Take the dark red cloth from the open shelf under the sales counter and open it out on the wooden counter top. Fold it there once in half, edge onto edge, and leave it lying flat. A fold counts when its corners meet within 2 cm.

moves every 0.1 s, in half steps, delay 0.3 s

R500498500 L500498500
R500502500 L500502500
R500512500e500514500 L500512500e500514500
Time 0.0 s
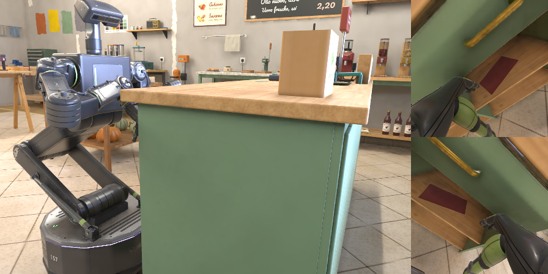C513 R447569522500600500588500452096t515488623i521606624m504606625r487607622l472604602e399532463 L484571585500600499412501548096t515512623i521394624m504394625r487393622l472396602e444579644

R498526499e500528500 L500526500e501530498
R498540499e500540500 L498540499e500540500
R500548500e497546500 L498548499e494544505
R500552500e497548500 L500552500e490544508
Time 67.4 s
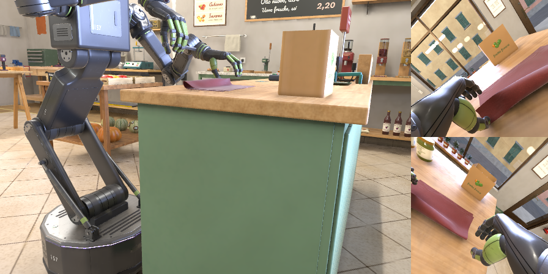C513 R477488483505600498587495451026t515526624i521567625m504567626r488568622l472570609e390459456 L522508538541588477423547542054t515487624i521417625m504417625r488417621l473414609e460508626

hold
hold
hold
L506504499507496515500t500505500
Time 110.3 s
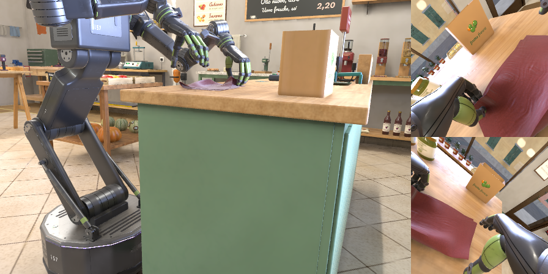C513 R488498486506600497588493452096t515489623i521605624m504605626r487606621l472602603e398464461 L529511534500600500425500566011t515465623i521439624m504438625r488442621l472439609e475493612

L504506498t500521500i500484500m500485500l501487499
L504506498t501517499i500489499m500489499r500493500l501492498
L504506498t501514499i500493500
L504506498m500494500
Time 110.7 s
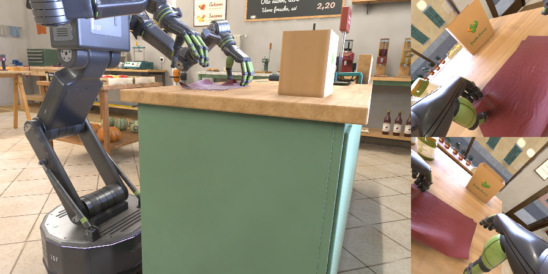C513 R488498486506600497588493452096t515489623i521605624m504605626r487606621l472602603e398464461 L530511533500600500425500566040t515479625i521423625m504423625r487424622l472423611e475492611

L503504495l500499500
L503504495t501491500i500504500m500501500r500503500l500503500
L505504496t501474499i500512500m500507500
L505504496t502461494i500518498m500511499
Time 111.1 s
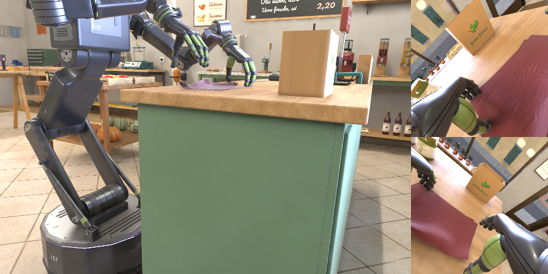C513 R488498486506600497588493452096t515489623i521605624m504605626r487606621l472602603e398464461 L531511532500600500425500566063t515493624i521414625m504414624r487417622l472415609e476491609

L505506496t503464492i500518498m500511499r500503500l500502500
L504506498t502481495i500513498m500510499r500508500l500507500
L504502498t500499501i500506500m500508500r500511500l500511500
L504502498t499509504i500502501m500505501r500511499l500511500
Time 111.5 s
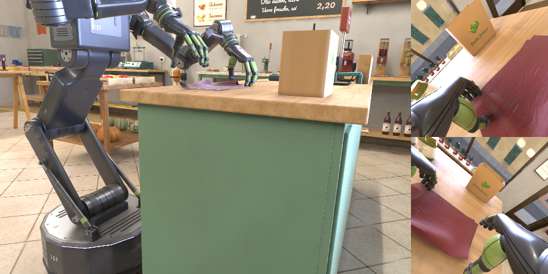C513 R488498486506600497588493452096t515489623i521605624m504605626r487606621l472602603e398464461 L533511530500600500425500566039t515476623i521424625m504419624r487420622l473418609e476490608

L503502500t498510504i500499501m500503501r500508499l500508500
Lt499508503m500502501r500506500l500506500
Lt499506502i500497501
Lt499506502i500497501
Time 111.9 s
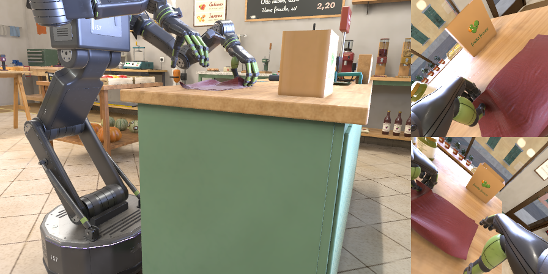C513 R488498486506600497588493452096t515489623i521605624m504605626r487606621l472602603e398464461 L534511529500600500425500566011t517460620i521437623m504429624r487430622l472428609e476489606

Lr500502500l500502500
Li500498501
hold
Lt500504501
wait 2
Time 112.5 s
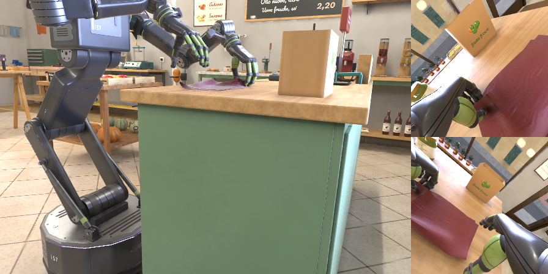C513 R488498486506600497588493452096t515489623i521605624m504605626r487606621l472602603e398464461 L534511529501600500425500566019t515468623i521435625m504431625r487437622l472435609e476489606

L499504502t500504501
L499502502t500506502i500496501m500498501r500497500l500497501
L500500500t500514502i500489501m500492501r500489501l500491501
L500500500t500520501i500482501m500486501r500486500l499482501
L503502500t500520500i500483500m500487500r500483500l500484500
L504502498t500517500i500487500m500490500l501490499
L504500498t500512499i500491499m500493499r500492499l501494499
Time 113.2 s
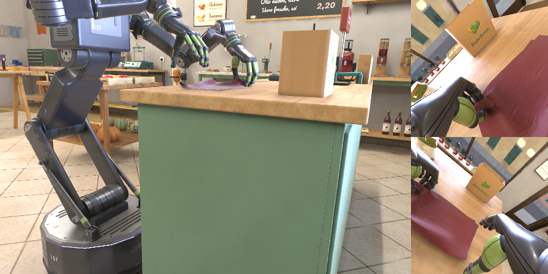C513 R488498486506600497588493452096t515489623i521605624m504605626r487606621l472602603e398464461 L535511529500600500425500566026t515472624i521432625m504429625r487434622l472432610e477488606

L504500498t500508500m500495500
L504498498i501496500m500496500
L502496497t501500500i500499500m500498500r500503500l500503500
L502494497t501489500i500506500m500502500r500504500l500505500
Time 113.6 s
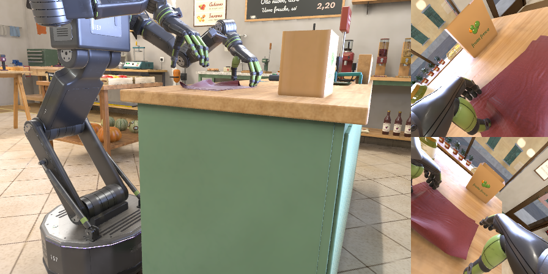C513 R488498486506600497588493452096t515489623i521605624m504605626r487606621l472602603e398464461 L536511528500600500425500566061t515492624i521415625m504416625r487417622l472416610e477487605

L501488498t501477499i499513500m500506500
L498476503t502468495i500518499m500509499
L491462509t500505500i500498500m500500501r500496500l500496500
L480450518t499515501l500495500
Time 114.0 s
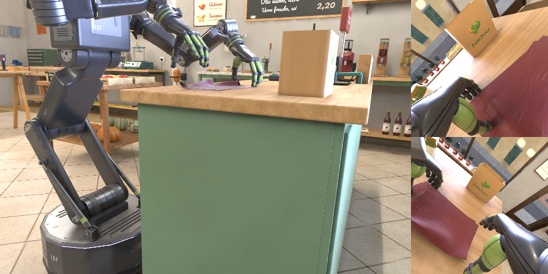C513 R488498486506600497588493452096t515489623i521605624m504605626r487606621l472602603e398464461 L537511527500600501425500566065t515493624i521413625m504414625r487418621l472416609e477486603

L469448527m500495501
L465458532
L467470530
L479484520
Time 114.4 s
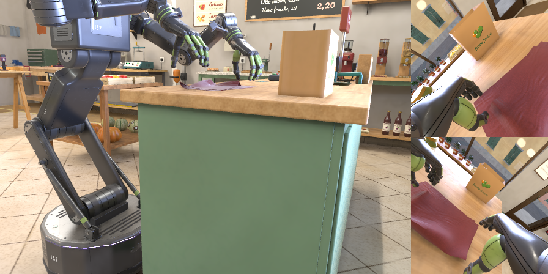C513 R488498486506600497588493452096t515489623i521605624m504605626r487606621l472602603e398464461 L535504528500600500425500566049t516483624i521419625m504418625r487416621l472414609e478485605

L490494508
hold
hold
hold
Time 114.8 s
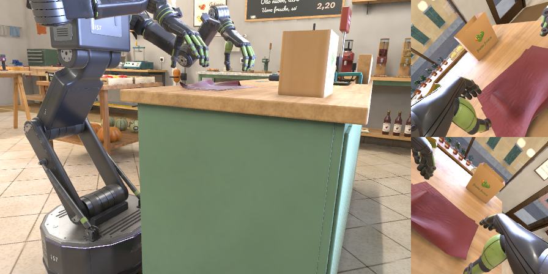C513 R488498486506600497588493452096t515489623i521605624m504605626r487606621l472602603e398464461 L529498534500600500425500566060t515491624i521416625m504416626r487415621l472413609e478487609

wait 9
R507502500t500515501i500487501m500492499r500490500l500492504 L498502503500496500500t500497500i500502500m500501500r500502500l500502500
R516508499500498500500t500517501i500485501m500489499r500487500l500490505 L497506505500494500500t501492500i500504501m500502500
R520512499502496501500t500515501i500487501m500489500r500488500l500490505 L497508505500492500500t500496500i500502500m500501500
R520510499500494503500i500489500m500488500r500488500l500489503 L497508505500492500500t500501500m500501500
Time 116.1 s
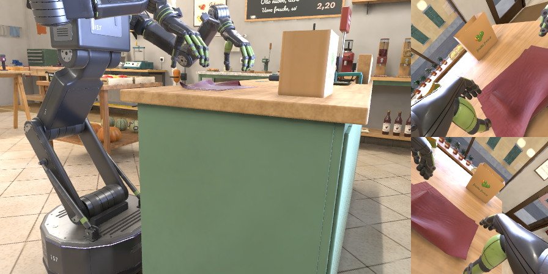C513 R488498486506600497588493452096t515489623i521605624m504605626r487606621l472602603e398464461 L528498534500600501425500566060t515491624i521415625m504416626r487415621l472413609e478487609

R518510498t500507500i500496500m500488500r500489500l500495501 L497510505498492499500t500503500
R517508500500496500500t500505500i500497500m500494500r500495500l500497500 L494510505498492499500
R517510500502496501500i500497500m500495500r500496500l500501499 L494508505500492500500t500501500
R520510499502496501500t500508500i500495500m500499500l499501499 L495506507500492500500
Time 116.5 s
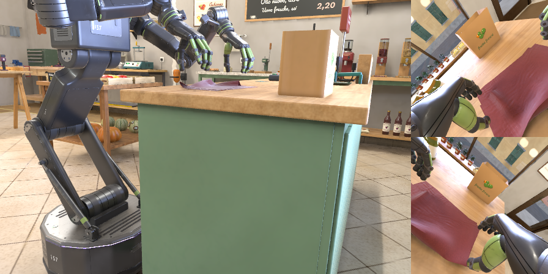C513 R492500485505600497588494454072t515505624i521590626m504594625r487593621l472592608e400464462 L528499535500600501422500563052t515486624i521418625m504417626r487417621l472415609e478488610

R520510499502496501500t500501500i500498500m500497500l499503498 L497508505500494500500
R520510499502496501500t501509500i500497500m500497500l499503498 L497508505500494500500
R518510498500496500500t500497500i500501500m500499500l499503498 L497508505498492499500
R518510498500496500500l499503498 L494508505498492499500
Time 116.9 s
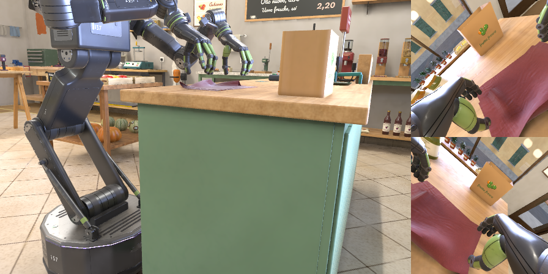C513 R496503485504600498590496457057t515511624i521583626m504584625r488584621l474582611e403465464 L527502536500600500418500557055t515488624i521418625m504417626r487417621l472415609e476490610

R518510498500496503500l499503498 L495508507501492498500
R518508498500496503500l499504498 L497508505501492498500
R520508499500496500500l499504498 L495508504500492500500
R517508500500496500500l499504498 L495508504500494500500
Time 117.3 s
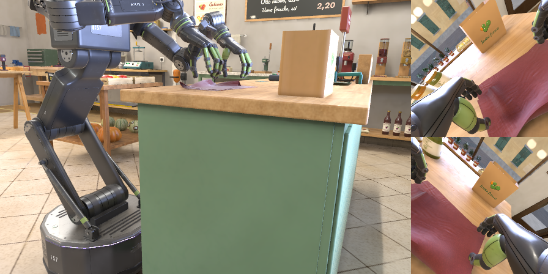C513 R501506484503600499591497460054t515513624i521582626m504583625r488583622l473582611e405466466 L527504536501600499415501553056t515488624i521418625m504417626r487417621l472415609e475492611

R509506501l499504498
R502500501l499503498 L499500502498498499500
R498498499500500500500l499503498
Rl499503498 L498498503500500500500
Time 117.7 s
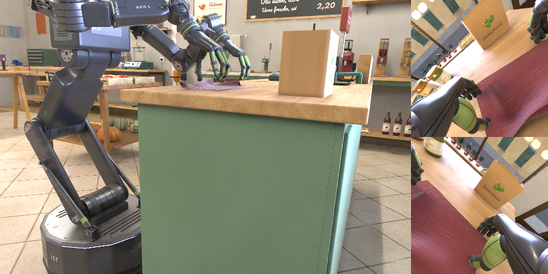C513 R505509483501600499593499462057t515511624i521583626m504583625r488583622l473582611e409466469 L526506537501600500412501548056t515488624i521418625m504417626r487417621l472415609e474494611

Rl499504498
Rl499504498
Rl499504498
Rl499503498
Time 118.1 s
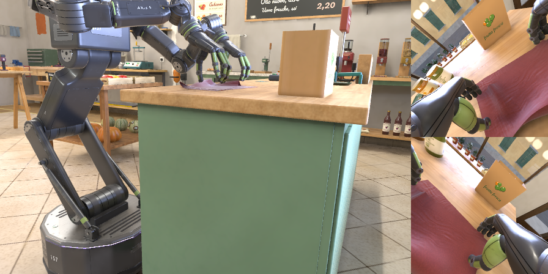C513 R506509483501600499593499463057t515511624i521583626m504583625r488583622l473582611e409466469 L526507537501600499412501547056t515488624i521418625m504417626r487417621l472415609e474494611

R496496502l499503498
Rl499503498
Rl499504498
Rl499504498
Rl499504498
R499502502l499504498 L497502500e503496502
R499512502l499504498 L497512500
R499520502l499503498 L499518502
R497522500l499503498 L499520502
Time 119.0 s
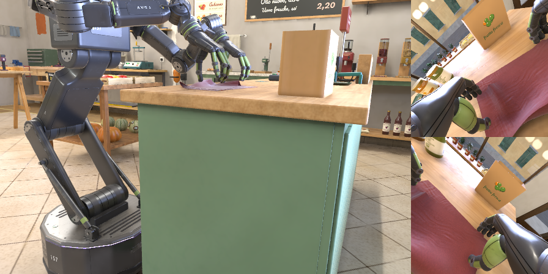C513 R505509484501600499593499463057t515511624i521583626m504583625r488583622l473582611e409466469 L526507538501600500412501548056t515488624i521418625m504417626r487417621l472415609e474494611

R497516500l499503498 L499516502
Rl499504498
Rl499504498
Rl499504498
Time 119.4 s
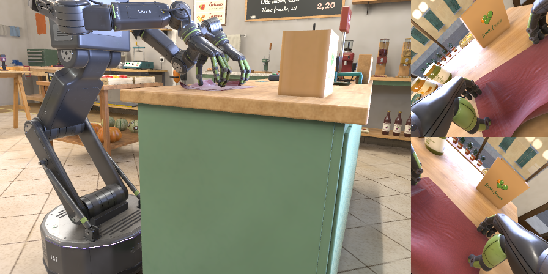C513 R506513484501600499593499463057t515511624i521583626m504583625r488583622l473582611e409468470 L526510537501600500412501548056t515488624i521418625m504417626r487417621l472415609e473495613

Rl499503498 Lm500501500
Rl499503498
Rt500506500i500495500m500494500r500494500l499503498 Lt500494500i500506500m500506500r500506500l500505500
R496500502t500512500i500488500m500488500r500488500l499497498 L493500503t500488500i500512500m500512500r500512500l500511500
R492500504t500512500m500488500r500488500 L492500504i500512500m500512500r500512500l500511500
R489500505t500511500i500487500m500488500r500488500 L491500506t500489500i500511500m500512500r500512500l500511500
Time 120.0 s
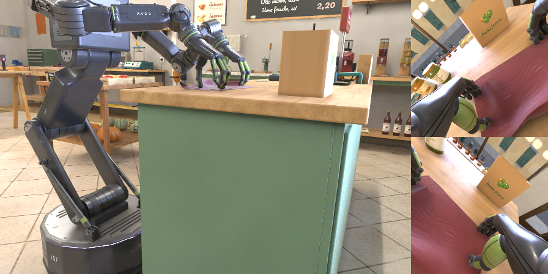C513 R505514483501600499593499463057t515511624i521583626m504583625r488583622l473582611e409469470 L526511537501600499412501548055t515488624i521418625m504418625r487417621l472415609e473495613

R492500504t500511500i500486500m500488500r500488500l500493499e498496496 L492500504t500490500i500511500m500512500r500512500l500511500
R493500503t500511500i500493500m500490500r500493500l500489500 L492500504t500489500i500510500m500505500r500505500l500510500
R493500503t500509500i500492499m500495500r500495500l500488500 L493500503t500490500i500505500m500506500r500505500
R492500504t500505500m500497500r500497500l500490500 L493500503t500495500i500504500r500503500
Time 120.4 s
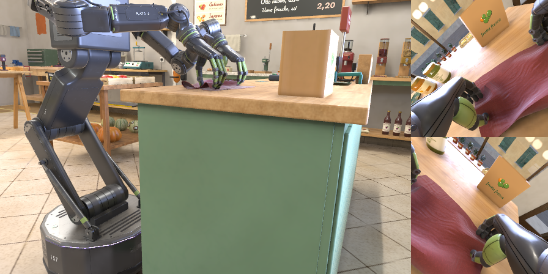C513 R504514484501600499593499463032t515522625i521570626m504569625r488569622l472578609e408469469 L525511538501600499412501548031t515478625i521431625m504431626r487432621l472429610e473496613

R492500504t501506498i500493498m500498499r500492500l500491500 L493500503t500498499i500501500m500501500r500507500l500504500
R492500504t502517494i499488497m500494498r500492500l500491500 L492500504t502486495i500509498m500505498r500507500l500506500
R493498503t503524490i499485495m500492497l500493500 L492500504t503476491i499514495m500507497r500506500
R493496503t502517493i499490497m500494498 L492498504
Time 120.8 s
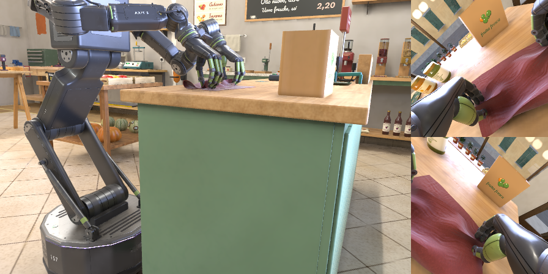C513 R503513485501600499593499463014t515532625i521561625m504561625r488562622l472565609e407468468 L524511538501600499412501547015t514469625i521439625m504438626r487438622l472437609e472496614

R492496504t501509497i500494498m500498500r500498500l501498500 L492496504t501488496i500507498m500503499
R492496504t501505499i500496499l501498500 Lt501492497i500506498r500501500l501501500
R493498503t500502500i500497500m500500501r500498500 L495496504t501496499i500505499m500500501r500501500l501502500
R496498502t500500501r500498500l500498500 L495498504t500499500i500504499r500502500
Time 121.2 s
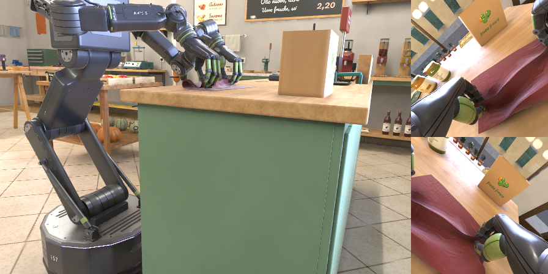C513 R502514485501600499593499463000t516541621i520555624m504555623r488554622l472557609e406468468 L523511539501600500412501547000t516459622i520444624m504444623r487445622l472443609e472497614

R496498502t500499501i500497500r500498500l500498500 L496498502t500501501i500503500m500500501
Rt500499501r500498500l500498500 Lt500501501i500502500r500502500l500502500
Rt500498501i500498500l500498500 L497498500t500502501
R499498502m500499501r500498500
